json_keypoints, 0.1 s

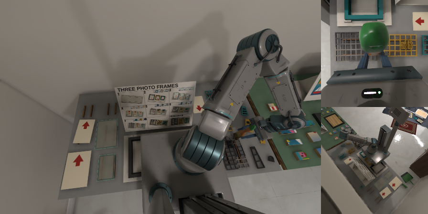R 152 -324 89, 3 48 -88, 100 6 6, 35. Base. Head -6 62. Camera -11 144 797, 46 -5 -88, -10 -99 0
{"arm": {"points": [148.2, -380.9, 194.6, 124.3, -325.3, 87.4, 178.8, -322.2, 90.9]}, "base": [0.0, 0.0, 0.000], "head": [-0.103, 1.083]}

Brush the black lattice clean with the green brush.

{"arm": {"points": [97.5, -381.5, 196.6, 79.0, -325.3, 89.9, 123.6, -322.8, 92.8]}}
